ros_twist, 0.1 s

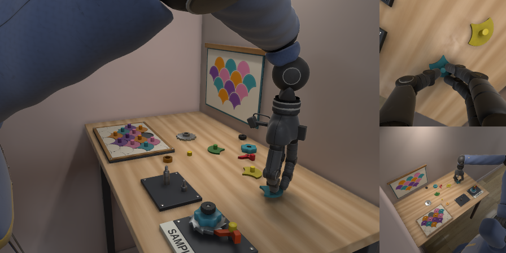R 739 -438 42, 0 0 -100, 91 42 0, 6, tips 0 -15 176, 15 14 178, -15 13 177. Base. Camera 224 -878 395, 49 81 -32, 86 -51 2

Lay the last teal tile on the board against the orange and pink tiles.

twist: {linear: {x: -0.028, y: 0.143, z: 0.129}, angular: {x: 0.01, y: -0.01, z: 0.35}}
gripper: {position: 0.000}
thumb: {thumb_x: 0.000, thumb_y: 0.000, thumb_z: 0.000}
index: {index_x: 0.000, index_y: 0.000, index_z: 0.000}
middle: {middle_x: 0.000, middle_y: 0.000, middle_z: 0.000}
cmd_vel: {linear: {x: 0.000, y: 0.000}, angular: {z: 0.00}}
